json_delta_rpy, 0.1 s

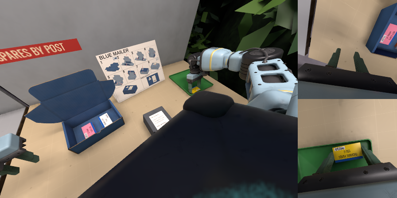R 349 -653 21, -36 4 -93, 12 99 0, 79. L 450 218 132, -1 1 -100, 0 -100 -1, 40. Base. Head -40 48. Camera 150 -51 509, 51 -43 -74, -64 -77 0

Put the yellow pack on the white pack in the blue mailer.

{"right": {"position": {"x": -0.1, "y": -0.1, "z": 14.0}, "grip": 0.66}}
